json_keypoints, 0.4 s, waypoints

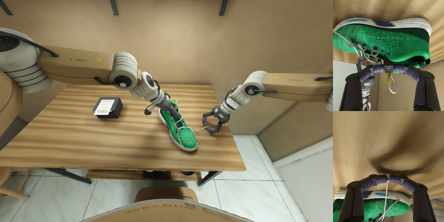R 441 -215 8, -7 40 -91, -92 -38 -10, 1, tips 0 -10 130, 0 8 131. L 468 -41 118, 28 -50 -82, 87 48 0, 14, tips 0 16 129, 0 -14 130. Base. Head 0 48. Camera 106 -2 521, 67 0 -75, 0 -100 0
{"right": {"points": [449.3, -263.1, 117.6, 450.6, -210.9, 9.1, 430.9, -219.1, 7.0], "thumb": [0.0, -9.6, 129.8], "index": [0.0, 8.4, 130.7]}, "left": {"points": [434.3, 18.8, 216.4, 482.2, -33.1, 117.9, 452.8, -49.4, 117.9], "thumb": [0.0, 16.0, 129.1], "index": [0.0, -14.2, 130.2]}, "base": [0.0, 0.0, 0.000], "head": [-0.001, 0.837]}

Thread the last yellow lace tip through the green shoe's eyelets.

{"right": {"points": [418.1, -245.9, 146.2, 430.1, -192.5, 39.0, 411.0, -197.6, 36.1], "thumb": [0.0, -3.9, 126.7], "index": [0.0, -0.7, 125.6]}, "left": {"points": [443.2, 31.4, 228.2, 477.4, -27.7, 129.1, 458.7, -35.0, 129.0], "thumb": [0.0, 8.0, 124.7], "index": [0.0, -0.4, 122.5]}, "base": [0.0, 0.1, 0.000], "head": [-0.002, 0.835]}
